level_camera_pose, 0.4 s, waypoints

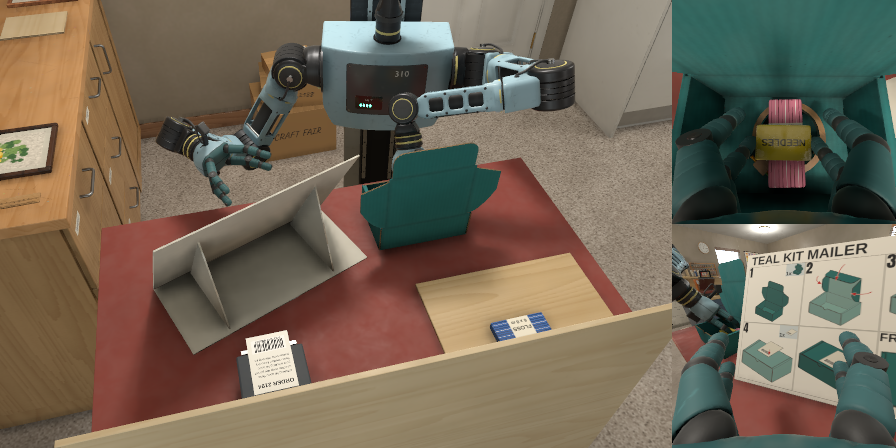R -198 836 938, 81 7 -59, -59 5 -81, 112, tips 19 -66 131, 19 66 131, -19 66 131, -19 -66 131. L 178 919 930, 14 82 -55, -97 1 -24, 81, tips 19 49 131, 19 -48 131, -19 -39 133, -19 38 132. Base. Camera 975, 0 72 69, 100 0 0
R450709484581507441441505419112t500500500i500500500m500500500r500500500 L545730483514582445403501476081t500500500i500500500m500500500r500500500 B500500500

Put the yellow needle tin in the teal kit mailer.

L545730483514582445403501476085t500502500i500498500m500494500r500507500
